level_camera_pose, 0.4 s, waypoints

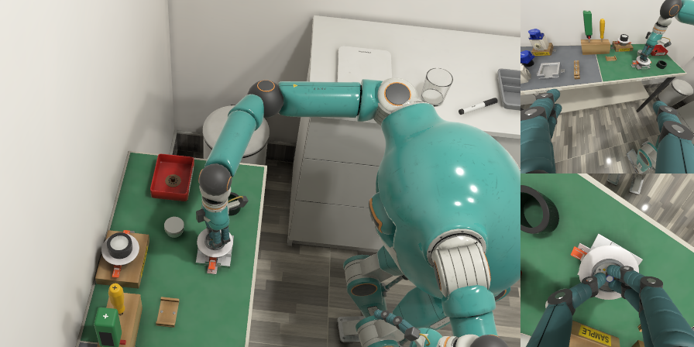R -21 1464 937, 1 100 -1, 46 -1 -89, 1, tips 0 -10 145, 12 8 146, -12 9 147. L 301 1271 569, -76 58 30, 33 -5 94, 126, tips 0 75 145, 12 -74 147, -12 -74 147. Base. Camera 2305, 5 79 62, 100 -6 0
R495866484501600499546499411001t500500500i500500500m500500500 L575818392424558530533495594126t500500500i500500500m500500500 B500500500

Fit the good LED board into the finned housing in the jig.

R495866484501600499546499411009t500496501i500505500m500503500
